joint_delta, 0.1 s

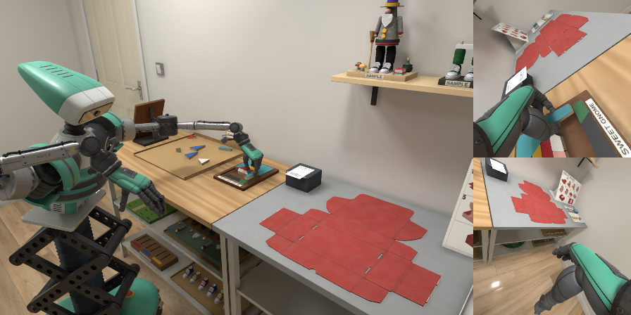R joints 47 117 -11 138 99 -62 44, 404 -290 226, 0 0 -100, 100 0 0, 96, tips 15 -12 123, 21 106 124, 4 106 125, -13 107 122, -28 104 102. L joints 92 46 -77 57 100 -58 -33, 693 310 48, -1 1 -100, -79 61 1, 10, tips 15 -29 124, 16 -62 125, 6 -45 63, -10 -43 56, -22 -42 51. Torso joints 174. Base. Camera 752 -1092 725, -8 92 -39, 100 8 -3

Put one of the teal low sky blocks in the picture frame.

L496499499499495508509490t501489497i502510497r500500500l500500500 B500500500
